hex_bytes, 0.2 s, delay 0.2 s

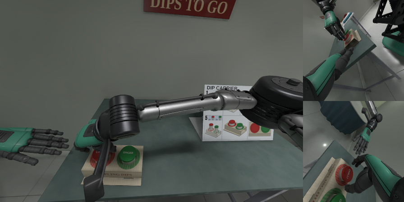R -146 312 195, 1 95 31, -100 -2 8, 69, tips 15 5 125, 24 89 125, 6 89 126, -10 40 66, -21 39 59. L -379 375 197, 13 98 18, -98 15 -11, 29, tips 55 -104 75, 27 -143 97, 5 -153 103, -17 -143 100, -40 -123 85. Base. Camera 1171, 3 53 85, 100 -6 0

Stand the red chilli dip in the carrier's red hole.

7866D26A08008008000748008008008018377FE800800800800800800800800800800800800800800800B15800800800800800800800800800800800800800800800800800800
